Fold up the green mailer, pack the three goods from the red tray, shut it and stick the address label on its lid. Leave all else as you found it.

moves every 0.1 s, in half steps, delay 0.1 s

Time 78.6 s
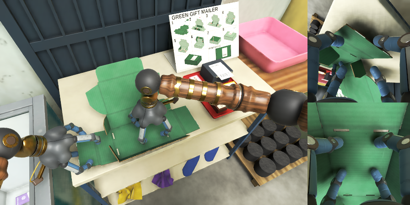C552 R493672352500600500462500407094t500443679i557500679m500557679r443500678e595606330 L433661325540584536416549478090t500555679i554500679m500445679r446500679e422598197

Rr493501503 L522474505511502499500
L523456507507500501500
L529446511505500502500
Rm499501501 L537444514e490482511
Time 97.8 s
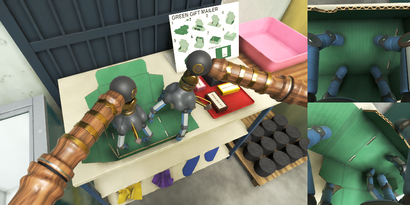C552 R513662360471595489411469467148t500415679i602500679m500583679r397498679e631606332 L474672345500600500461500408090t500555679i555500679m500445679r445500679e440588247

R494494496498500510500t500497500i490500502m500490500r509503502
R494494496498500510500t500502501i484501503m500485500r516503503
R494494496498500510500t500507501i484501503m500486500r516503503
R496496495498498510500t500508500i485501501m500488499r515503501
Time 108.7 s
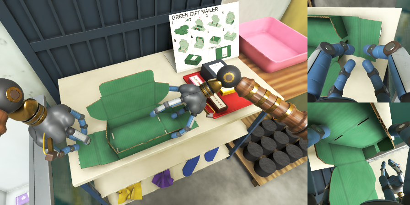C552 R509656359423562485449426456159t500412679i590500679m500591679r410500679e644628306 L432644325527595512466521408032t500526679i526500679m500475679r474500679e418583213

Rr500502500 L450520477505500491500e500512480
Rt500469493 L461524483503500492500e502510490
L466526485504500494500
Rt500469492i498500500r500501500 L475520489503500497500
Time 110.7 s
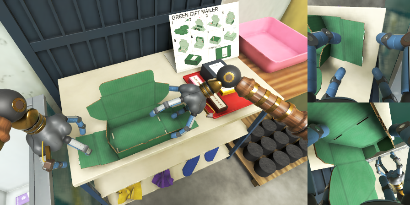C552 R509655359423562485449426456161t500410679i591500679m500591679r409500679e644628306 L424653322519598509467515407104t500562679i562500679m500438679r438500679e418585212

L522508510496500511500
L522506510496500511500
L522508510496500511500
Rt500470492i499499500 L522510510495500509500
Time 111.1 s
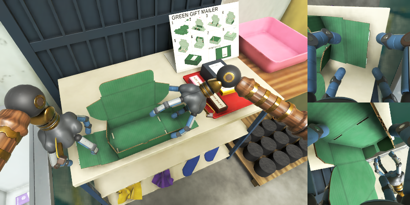C552 R509655359423562485449426456161t500410678i591500679m500591679r410500679e644628306 L428655324511599506466509406104t500562679i562500679m500438679r438500679e419583216

L522512510496500506500
Rt500471492 L522512510496500506500
L521512508497500508500
L519512509
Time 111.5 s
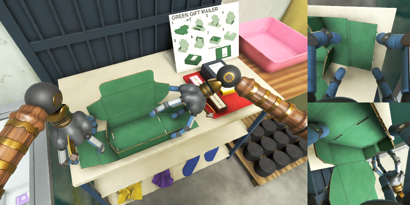C552 R509655359423562485449426456161t500410678i591500679m500591679r410500679e644628306 L433658326504600502465503406104t500562679i562500679m500438679r438500679e421583220

Rt500472493 L519512509498500505500
L519514509498500505500
Ri499500499 L524514509498500505500
Rr500500499 L530514513e511498524
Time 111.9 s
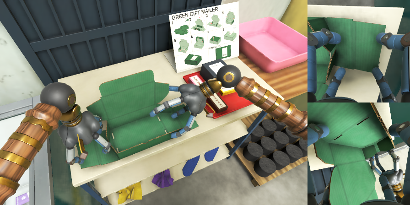C552 R509655359423562485449426456161t500410678i591500679m500591679r410500679e644628306 L437661328501600501465501406104t500562679i562500679m500438679r438500679e423584224

Rt500473493 L534516515
L534516515
L535514514m501500500
Rt500474494 L534510515
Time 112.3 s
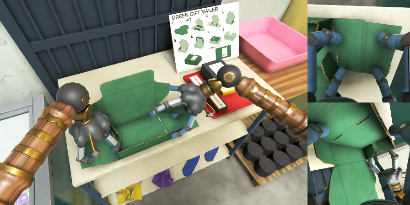C552 R509656360423563486448427456162t500409678i591500678m500591679r409500678e644628306 L444665331500600500465500406103t500562679i561500678m499439679r438500679e425585228

Rr500500501 L534508515i501500501
Rt500475494i498500501 L533506513500500500500i502500501m502497501
L527502512
Rt500476495 L515500508m501496501
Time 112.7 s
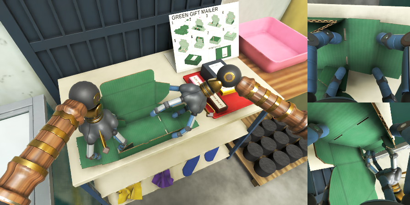C552 R509656360423563486448427455162t500409678i592500678m500591679r408500679e644628306 L450666334500600500466500406102t500562679i561500679m501440679r438500679e428586232

Lm500497500
Ri497499501r502501501 L504500494
Ri496499501 L501498488m499498500
Rt500477495 L489494490i502500500
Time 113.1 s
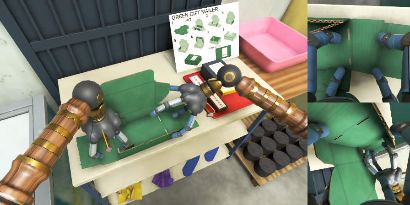C552 R509656360424563486448427455161t500410678i592500678m500591679r409500679e644628306 L452666334500600500465500406105t500562679i561500679m501437679r438500679e429587233

L472486491m499499500
Ri495499501 L460476485i502500499e483482486
Rt500478496 L455466479501500497500m498500499e476478478
Rr502500500 L452454478502502495500
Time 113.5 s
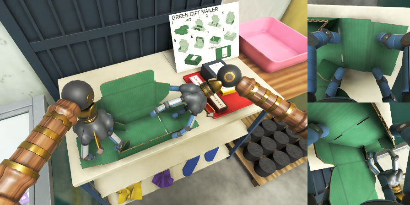C552 R509656360423563486448427455161t500410678i592500679m500591679r409500679e644628306 L446663332500600500466500406105t500562679i562500679m501437679r438500679e426585229

L450450477506514493500i499500500m500501500
Rt500478496 L454458477510538493500
L462468480513556494500
Rt500479496r500500499 L472480487514564496500m500501500e480484467
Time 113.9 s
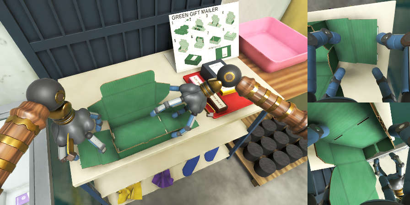C552 R509656360424563486448427455161t500410679i590500679m500591679r411500679e644628306 L435654327505600505452507412105t500562679i563500679m500437679r438500679e420581220

L480490490514568498500e484486474
Rr499500500 L482492491514570498500
Rr499500500 L485494492510556498500
Rr499500500 L494496496506526499500
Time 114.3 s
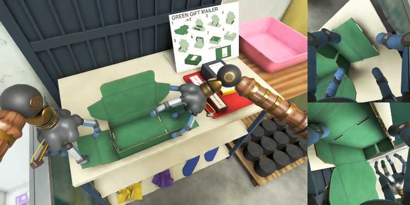C552 R509656360424563486448427455161t500410679i590500679m500591679r411500678e644628306 L430651325512599512416516449104t500562679i562500679m500438679r438500679e416579212

Ri498500501 L500498500
Ri498500500 L502498499500500500500
Rr500501500
Ri499499500
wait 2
Rt500479495
hold
Ri499500500
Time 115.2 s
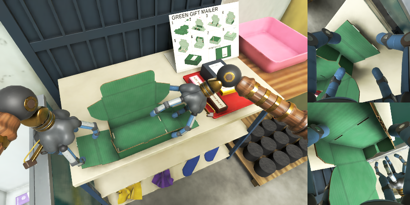C552 R509656360424563486448427455161t500410679i590500679m500591679r409500679e644628306 L429650324514598513410518460104t500562679i562500679m500438679r438500679e415579211

Rr500501501
hold
Rt500480496 L500500500t500497500i498500500m500502500r502500500
L500514500506502489500t500495500i495500500m500505500r505500500
L500530500512502473500t500495500m500505500
L499538498513502467500t500495500i495500500m500505500r505500500
Ri500499500r501500500 L499538498515504466500t500497499m500504499
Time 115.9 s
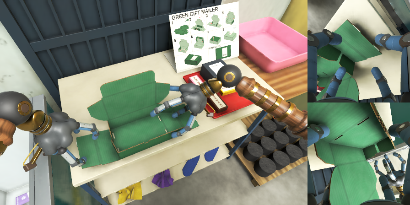C552 R509656360424563486448427455160t500410678i590500679m500591679r409501679e644628306 L429653324524596516412528461097t500558679i559500679m500441679r442500679e417583209

L499540498516504468500t500489497i485500497m500515496r514500497e521548488
L502538499514502469500t500498500i498500500m500502500r502500500e522542494
Rr501500500 L510522502513502481500t500501501m500499501
Ri499500500 L518504505510500493500
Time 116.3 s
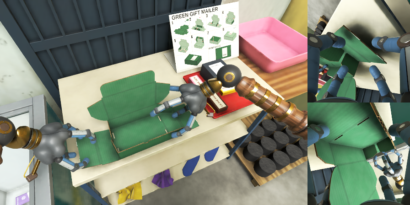C552 R509656360424563486448427455160t500410678i591500679m500591679r409500679e645628306 L430662325547585525421553468079t500550677i549500677m500451677r451500677e421594205

L524498504507500501500r497500501
L524494504508500503500t500501500
L529474504511498510500
L533450505517498517500
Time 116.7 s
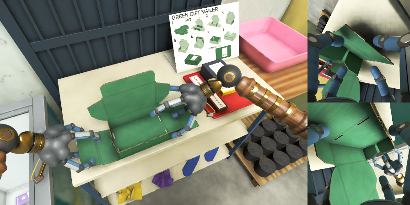C552 R509656360424563486448427455160t500410678i591500679m500591679r409500679e644628306 L433662326549582530423557472088t500554679i554500679m500446679r446500679e423598202

L537438505518500516500e492496464
L542438509516500510500e494494477
L549442515509500505500e496492500
Rr501500499 L554450521e496490520
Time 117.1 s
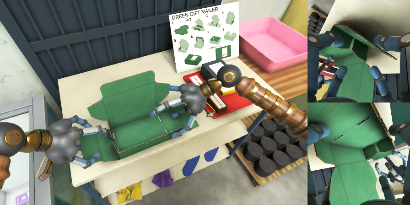C552 R509656360424563486448427455161t500410678i591500679m500591679r410500679e644628306 L441650328539582542417551479089t500555679i554500679m500446679r446500679e421598195

Rt500480497 L558458526502500499500e498488529
L561464527
Rr499500500 L562470524
L562478524
